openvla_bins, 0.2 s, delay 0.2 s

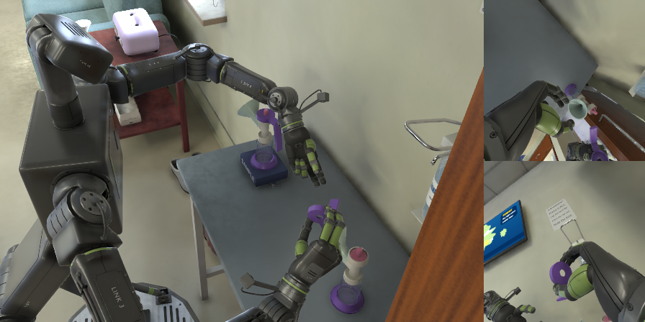R 165 119 1033, 23 -76 61, 61 -38 -70, 44, tips 15 16 124, 24 75 125, 7 75 125, -10 41 57, -22 42 51. L 191 36 1232, 21 72 -66, -28 -61 -74, 34, tips 15 -22 125, 23 -71 125, 6 -71 125, -10 -40 65, -21 -39 60. Base. Camera 1095, 0 -74 -68

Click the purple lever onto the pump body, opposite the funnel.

134 122 116 88 123 121 77 128 128 128 128 128 128 128 128 128 128 128 128 128 128 128 128 129 128 128 128 128 90 128 128 128 128 128 128 128 128 128 128 128 128 128 128 128 128 128 128
